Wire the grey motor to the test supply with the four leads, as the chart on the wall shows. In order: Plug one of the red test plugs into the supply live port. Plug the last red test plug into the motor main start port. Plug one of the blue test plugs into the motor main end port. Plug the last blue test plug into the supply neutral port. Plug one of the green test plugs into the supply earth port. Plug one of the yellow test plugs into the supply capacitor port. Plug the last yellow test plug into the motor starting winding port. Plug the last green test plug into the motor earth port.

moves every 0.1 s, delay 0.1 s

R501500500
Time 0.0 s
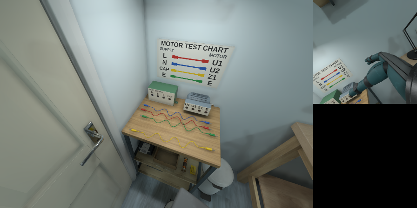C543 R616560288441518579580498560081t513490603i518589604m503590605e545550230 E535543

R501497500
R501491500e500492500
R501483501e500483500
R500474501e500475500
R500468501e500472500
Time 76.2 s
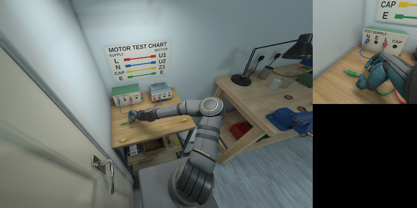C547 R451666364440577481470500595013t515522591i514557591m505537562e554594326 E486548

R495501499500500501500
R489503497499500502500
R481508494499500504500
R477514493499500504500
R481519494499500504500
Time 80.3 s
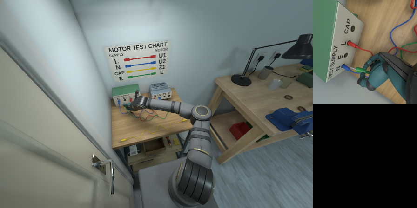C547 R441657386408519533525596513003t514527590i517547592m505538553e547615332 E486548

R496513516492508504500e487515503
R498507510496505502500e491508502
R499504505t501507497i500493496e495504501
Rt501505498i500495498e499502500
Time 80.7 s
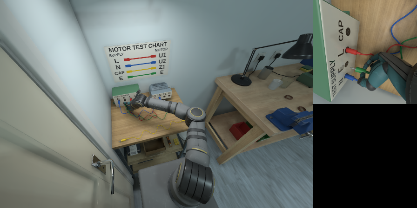C547 R439661391410519540521598502003t514527590i517547592m505538553e543619333 E486548

Ri500495498
hold
hold
R500500503497500499500
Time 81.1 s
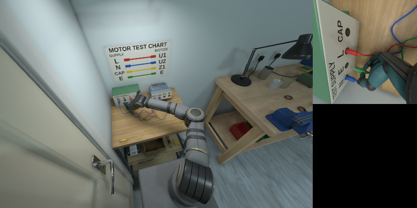C547 R439661392410519540521598502003t514527590i516547592m505538553e543619333 E486548

R500500505495500499500
hold
hold
R500499501499500500500
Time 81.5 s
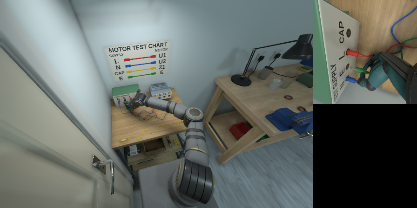C547 R439661393411521540522598498003t514527590i516547592m505538553e542619333 E486548

hold
hold
R500500500
hold
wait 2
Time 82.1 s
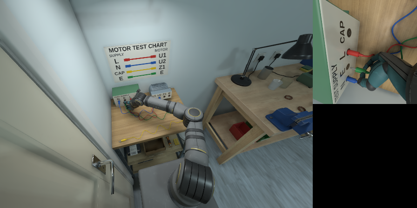C547 R439661393411521540522598497003t514527590i516547592m505538553e541619333 E486548

R500501500
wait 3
R501499502
R501499505
R500499507
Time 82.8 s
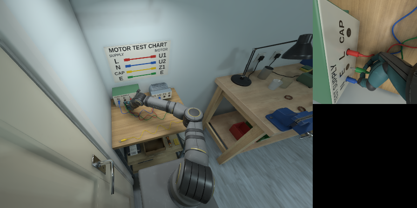C547 R439661393411521540522597497003t514527590i516547592m505538553e541619333 E486548

R499499508
R498499508
R498499506
R499500505
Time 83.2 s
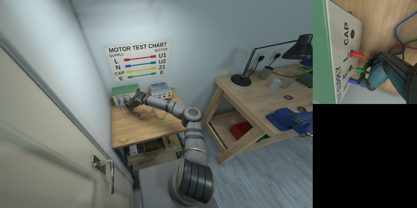C547 R439661396411521540522598497003t514527590i516547592m505538553e539619334 E486548

hold
Rt501506498i501494497
Rt501507497i501493496
Rt501508497i501492496
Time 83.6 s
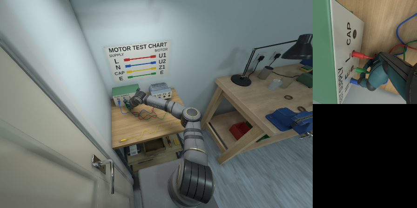C547 R438661396411521540522598497003t514527590i515547592m505538553e539620334 E486548

Rt502509496i502491495
R500499503t502510496i502490495
R499499505
R499498507
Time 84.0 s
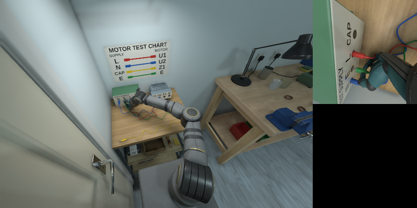C547 R438661397411521540522598497003t513527590i516547592m505538553e539620334 E486548

R499498508
Rt502509496i501491495
R499499504t502505498i500497497m500499504
Rt502500500i500504499m500501506
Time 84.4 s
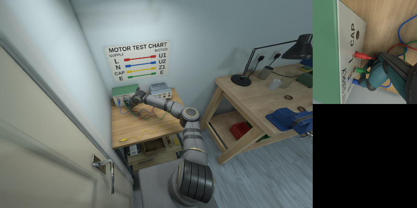C547 R438661398411521540522597497003t513527590i515547592m505537554e538620334 E486548

Rt501498501i499506500m500499508
Ri499506500m500500506
Rt501498500i499505500m500499503
Rm500500502
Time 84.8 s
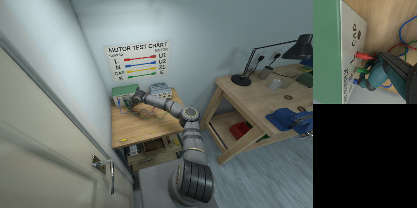C547 R438661398411521540522598497008t514525591i515554591m505536561e537620334 E486548

Rm500500502
hold
hold
R502499495
R503499489i500499500m499501501
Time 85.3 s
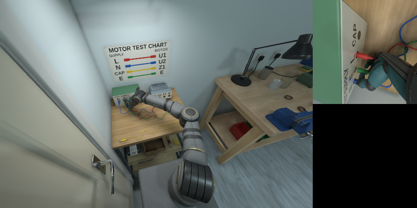C547 R438661398411521540522598497009t515525590i514556591m506536563e537620334 E486548

R504497485
R503495485t500501500i500498500
R501492489
R499491494
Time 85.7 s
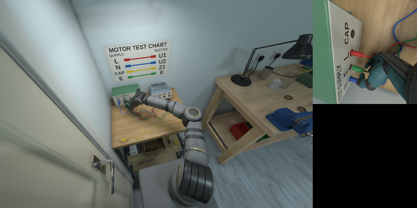C547 R439660394411521540522598497008t515525590i515555592m505537563e541618333 E486548

R498493499m500500499
R498496503
R498498506
R498499508
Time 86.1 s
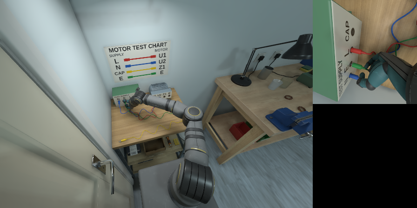C547 R438658394411521540522598497008t515526590i515554592m505537562e540617333 E486548

R498499510
R498499510
R499499512
R498499512t499501500i500497501
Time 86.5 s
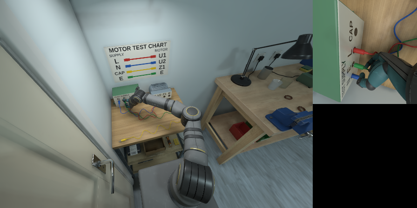C547 R437658396411522539522597497008t515526590i515555591m505537562e538618334 E486548

R498500512t499504500i500496501
R498501508
R499502508t500503500i500496501
R500504507
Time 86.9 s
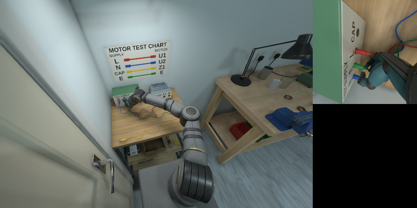C547 R437658397411522539522597496004t514529590i515554591m505537562e537618335 E486548

R501506507i500496501
R501507506t500502500i500496501
R501506506i500497501
Rt500503500i500497502
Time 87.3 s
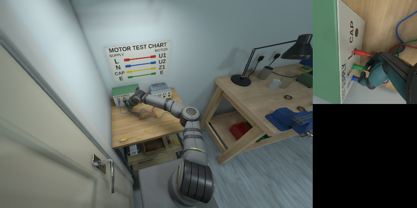C547 R437660397411522539522597497000t514530590i516549590m505536562e538619335 E486548

Rt500503500i500497502
Rt500503500
Rt500499500i500497502
Ri500497501
R501500505i500497501
R501500502i501496501
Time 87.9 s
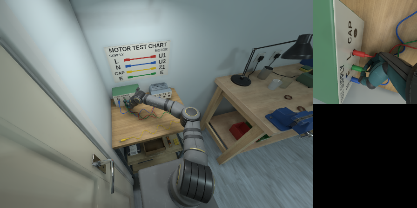C547 R438661397411522539522597497000t514530591i516546591m505536561e538619335 E486548

R502500500
R502500499
R501499499t501496499i499509500
R501499499t501492500i498515499m501500501
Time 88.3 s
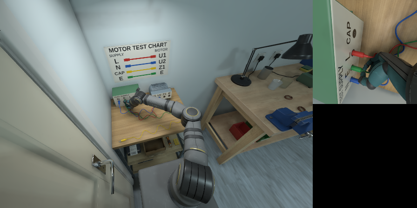C547 R438661396411521540522598497000t514530591i517544592m505537562e539618334 E486548

Rt500493500i497516499
Rt500496500i499507500
Ri499500500
hold
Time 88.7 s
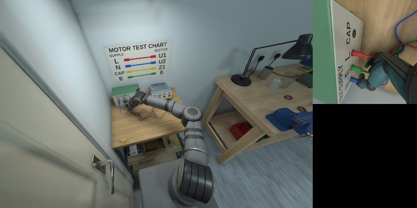C547 R438661395411521540522598497011t515523591i514557591m506537563e539618334 E486548

Ri500497500m499500500
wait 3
R501499498
R503499495
R506499491
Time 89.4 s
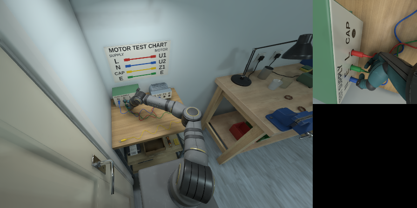C547 R439661395411521540522598497010t515523590i514555591m505537562e540618333 E486548

R509498487
R513495483501499500500
R516490482502498499500e523496494
R519482483505494497500
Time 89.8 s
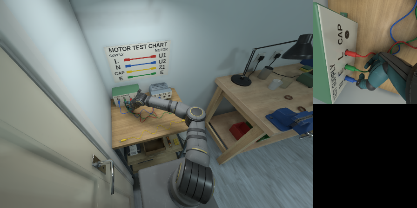C547 R442659390410521539522597498010t515523590i514555591m505537562e546617332 E486548

R519476485509490495500
R517473485514484493500
R514476483519480491500
R511485478522477489500
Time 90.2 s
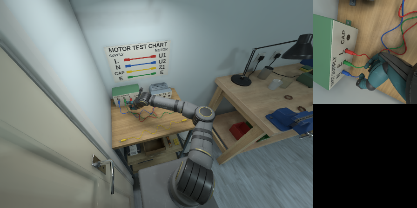C547 R448652384407523528528595515010t515523590i514555591m505537562e553612330 E486548

R509495473524475488500
R507505469524474488500
R506510466524474488500e515492491
R506512465524474488500e514492491
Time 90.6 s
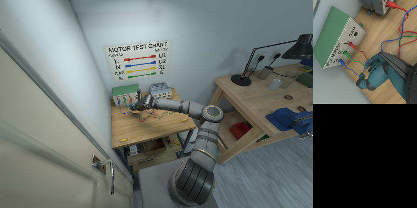C547 R450652374405531509531581549010t515523590i514555591m505537562e559608326 E486548

R505512465525474487500e512493492
R505512465525473487500
R505512465525473487500
R505512464524474488500
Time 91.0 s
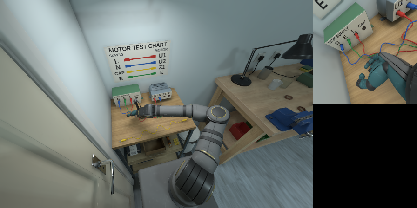C547 R452656362411545491522559578010t515523590i514555591m505537562e563605324 E486548

R504512464524474488500
R504512464524474488500e507491494
R504512464524474488500e504493495
R504512464525474488500e503494496
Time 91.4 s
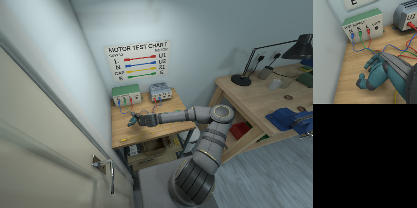C547 R454661350423560481502532595010t515523590i514555591m505537562e565602322 E486548

R504512464524474488500e501493497
R503511466522476489500
R503510470519479490500
R502507478515484492500
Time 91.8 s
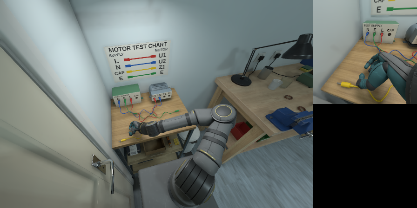C547 R456665338437575480478508597010t515523590i514555591m505537562e565599321 E486548

R502505485510489495500
hold
hold
hold
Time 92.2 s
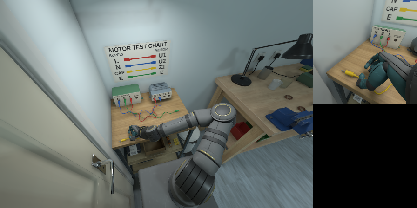C547 R456666334442579481469500595010t515523590i514555591m505537562e565598321 E486548

R500500500500500500500
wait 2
R494501498500499500500
R487503497
R477508494500498501500
R472513492500498501500e476525519
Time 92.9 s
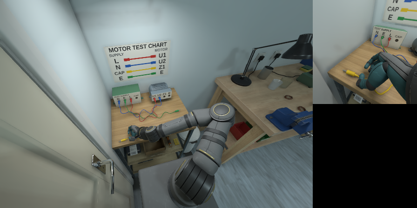C547 R454667333442579480468500595010t515523590i514555591m505537562e562600324 E486548

R476519493500498501500
R485522495t500502500i500497500
R493518498t500504500i501495500
R498513500
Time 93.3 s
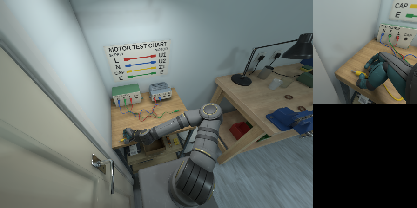C547 R447673331442579479466500594009t515524591i515554592m505536562e556608328 E486548

R500507500t500503500i501495500
Rt500502500i500495500
Rt500502500i500499500
Rt500500499i500498499
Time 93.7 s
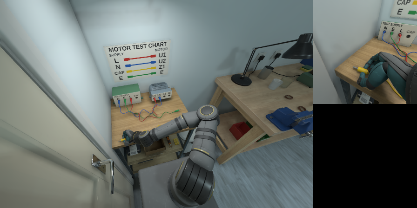C547 R446675331442579479466500594004t515527591i515549592m505536562e556609329 E486548

Rt500505498i501494497m500500498
Rt501508496i502490495m501500497
Rt501509496
Ri502491495m500500497
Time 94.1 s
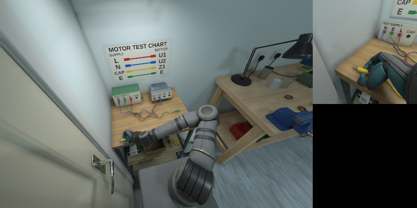C547 R446675331442579479466500594002t515527590i516548591m505537560e556609329 E486548

Rt500506497i500494497
Rt500504499i499496499m500500497
hold
R500498501i500495498m500500497
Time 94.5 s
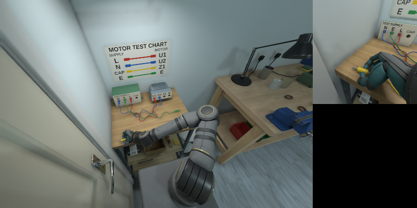C547 R446675331442579479466500594003t515527590i516548592m505537557e556609329 E486548

R500496501t500505498i501494497
R501489504499503500500m500500498
R503479508498508501500t500504498i501495498m500501498
R505471518496516501500e504486497
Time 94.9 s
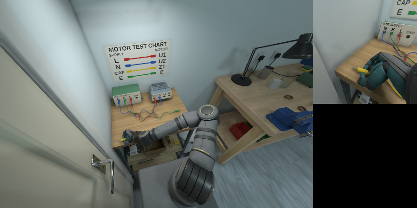C547 R446673332442579480467500595003t515527590i515548592m505537555e556607328 E486548

R508465527495524502500e503487497
R511468536494530502500e500491498
R514475543493534502500e497494500
R515483548492537502500t501506498i501495497e493498503
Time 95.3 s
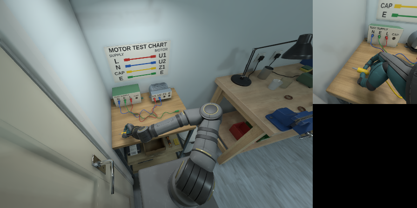C547 R449663341436577492494506600003t514527590i515548592m505538553e557604327 E486548

R516488550492538502500t501507497i501494496e488502506
R516491551492539502500t501508497i501493496e485504508
R516492551493539502500t501509496i501492495e481505509
R516493551492539502500i502491495e479504509
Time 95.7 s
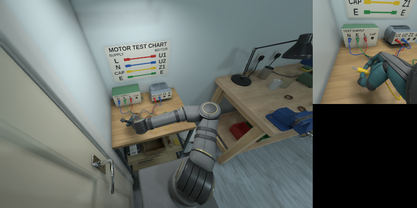C547 R454659358435575512536515592003t515527590i515547592m505538553e552605329 E486548

R516493552492539502500t501509496m500500499e476503509
R516493552492539502500e473503509
R516493552493538502500e469505509
R513496550493537501500e464508509
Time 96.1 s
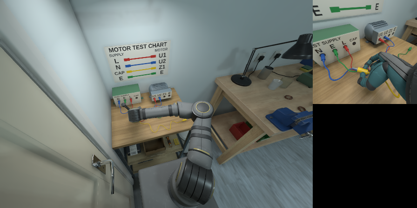C547 R459657376444576532571524566003t515527590i517547592m505538553e544606332 E486548

R510502548493535501500
R504509543494530501500
R500515536496524501500
R498515527498516501500
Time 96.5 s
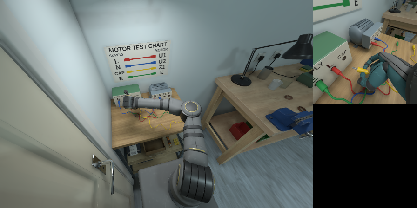C547 R463658392458579545590530532003t514527590i517547592m505538552e531609334 E486548

R497512517499509501500
R499507510
R499502504500502500500t502509496i500492495
R500500502t502506497i500494497
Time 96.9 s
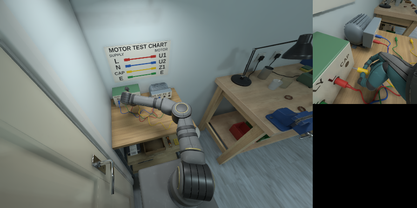C547 R462662398462579548593531521003t514527590i517547592m505538552e526611335 E486548

Rt502504498i500496498
Rm500500501
hold
hold
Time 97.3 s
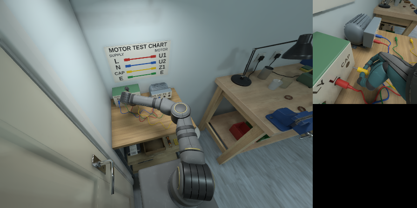C547 R462662398463579549593531521003t516527590i515548592m505538553e525611335 E486548

hold
R501499500
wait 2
R500499504
R500500507499499500500
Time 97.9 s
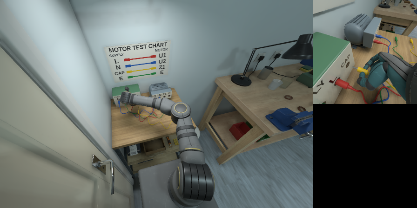C547 R462662398463579549593531521003t516527590i515548592m505538553e525611335 E486548

hold
hold
hold
hold
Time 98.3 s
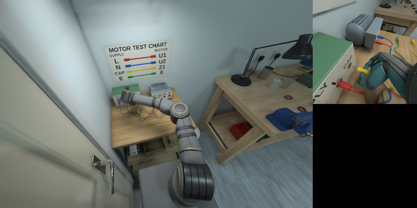C547 R462662400463580548593531521003t516527590i515548592m505538553e525611334 E486548

R500499504
R499499507
R498499509
R498500508
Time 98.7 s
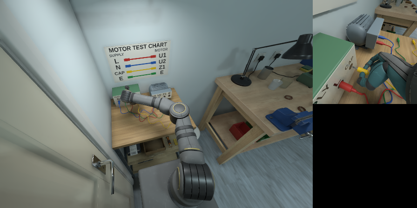C547 R462662402463580547593531521003t516527590i515548592m505538553e523611334 E486548

R498500507
R499500507
hold
Rt500505498
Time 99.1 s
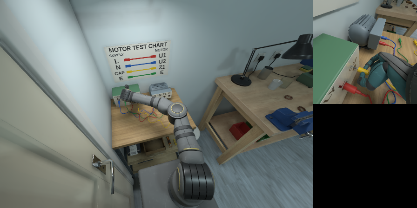C547 R461662404463580548593531521003t515527590i515548592m505538553e521612334 E486548

Rt500506498i501494497
Rt501507498i502493496
Rt502508498i502492496
Rt502509497i502491495m500500499
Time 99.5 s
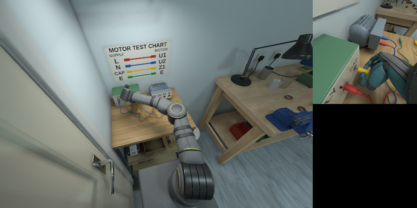C547 R461662404463580548593531521003t514528590i517548591m505538553e521612334 E486548

hold
R499499503
R499499504
R498499506
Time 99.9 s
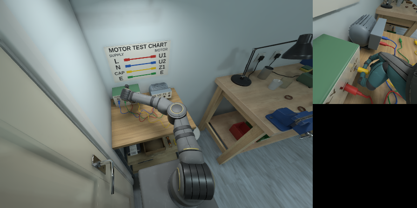C547 R461662405463580548593531521003t515528590i518548592m505538552e521612334 E486548

R498500507
R498500507t501505498i499494497
Rt501501500i500499500
R499500504t501499500i500501500
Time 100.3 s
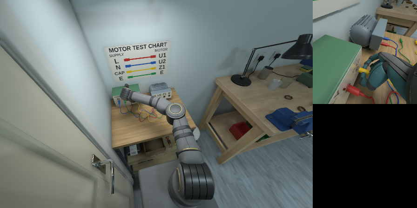C547 R460662406463580548593531521003t513528590i517548592m505538552e519612334 E486548

Rt501498500i501502500
Rt501498500i501502500
Rt501497500i501502500
Ri500502500
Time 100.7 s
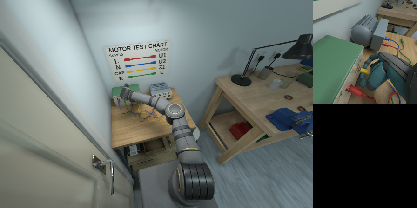C547 R460662406463580548593531521007t514525590i518551592m505538552e519612334 E486548

Rt500499500i499503500m500499502
Rt500501501m500500505
Ri498502500m500500506
Rt500501500m500500505
